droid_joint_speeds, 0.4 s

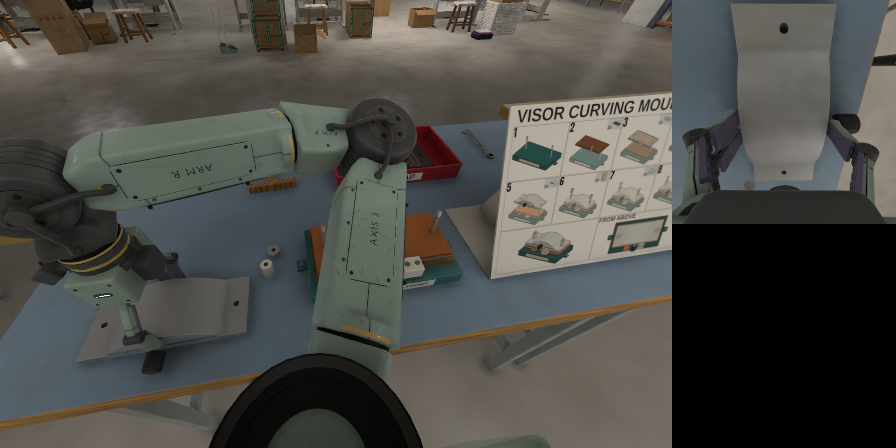R joints 26 106 -68 131 -63 94 19, 456 228 890, -1 1 -100, -100 0 1, 103. Torso joints 557. Base. Head -10 48. Camera 234 -14 1285, 66 -12 -74, -17 -98 0

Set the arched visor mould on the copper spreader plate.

[0.00, 0.00, 0.00, 0.00, 0.00, 0.00, 0.00, 0.27, 0.000, 0.000, 0.000, 0.000, 0.00, 0.00]
